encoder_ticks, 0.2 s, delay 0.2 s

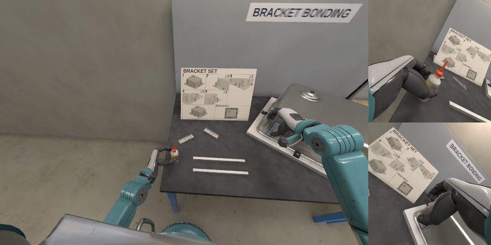R joints 20 35 -10 119 22 -65 22, 545 -280 980, 38 4 -92, 92 8 38, 56, tips 15 11 124, 21 82 126, 4 82 125. L joints -19 2 -9 111 17 -14 56, 422 111 841, 55 -75 -37, -80 -60 0, 30, tips 15 -23 125, 21 -67 126, 4 -69 126. Torso joints 333. Base. Head 10 48. Camera 137 14 1387, 66 11 -74, 17 -99 0
2274,2445,1939,3401,2300,1311,2294,56,15,11,124,21,82,126,4,82,125,1829,2068,1941,3314,2246,1888,2684,30,15,-23,125,21,-67,126,4,-69,126,333,0,0,2048,2161,2594

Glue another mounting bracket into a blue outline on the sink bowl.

2176,2364,1895,3350,2205,1603,2269,44,15,19,124,21,75,126,4,77,125,1824,2061,1954,3407,2241,1795,2689,15,15,-32,123,21,-62,124,4,-65,125,333,0,0,2048,2160,2594
